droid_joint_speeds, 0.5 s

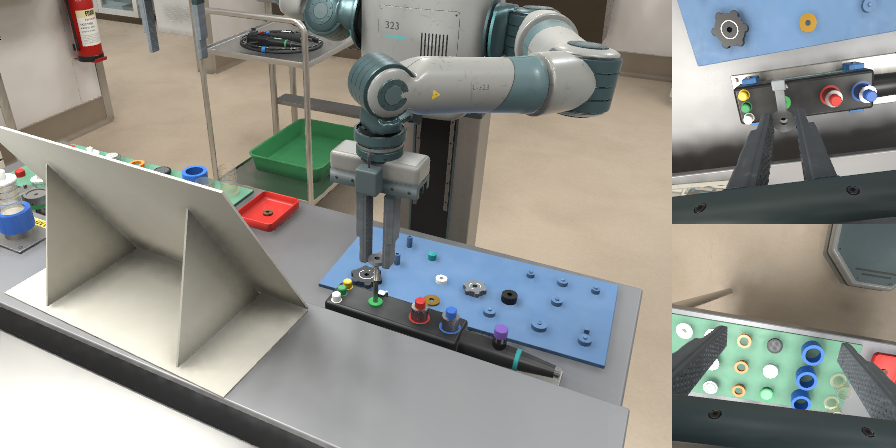R joints 23 114 -3 123 -60 95 -151, 344 -496 1131, 0 0 -100, 0 100 0, 128. L joints 96 24 -88 68 93 -97 43, 739 170 1003, 0 0 -100, 2 100 0, 25. Torso joints 660. Base. Camera 1447 462 1520, -76 -39 -52, -45 89 -1

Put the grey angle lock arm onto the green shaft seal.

[0.00, 0.00, 0.00, 0.00, 0.00, 0.00, 0.00, 0.00, -0.02, 0.00, 0.00, 0.01, -0.01, 0.01, 0.00, 1.00, 0.000, 0.000, 0.000, 0.000]
